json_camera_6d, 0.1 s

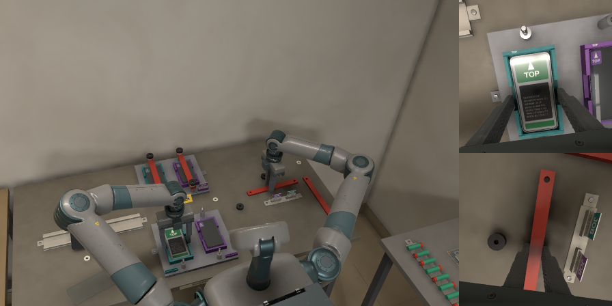R 175 148 1941, -5 76 65, 38 62 -69, 23. L -200 334 1662, -5 76 65, 94 -18 28, 84. Base. Camera 1379, 5 -76 -65
{"right": {"position": [0.175, 0.148, 1.941], "rotation": [0.926, -0.208, 0.316, 0.375, 0.617, -0.692], "gripper": 0.023}, "left": {"position": [-0.200, 0.334, 1.662], "rotation": [-0.334, -0.625, 0.705, 0.941, -0.184, 0.283], "gripper": 0.084}, "base": [0.000, 0.000, 0.000]}

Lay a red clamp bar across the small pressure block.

{"right": {"position": [0.174, 0.145, 1.937], "rotation": [0.921, -0.216, 0.326, 0.387, 0.613, -0.689], "gripper": 0.001}, "left": {"position": [-0.216, 0.318, 1.651], "rotation": [-0.334, -0.626, 0.705, 0.941, -0.184, 0.283], "gripper": 0.084}, "base": [0.000, 0.000, 0.000]}
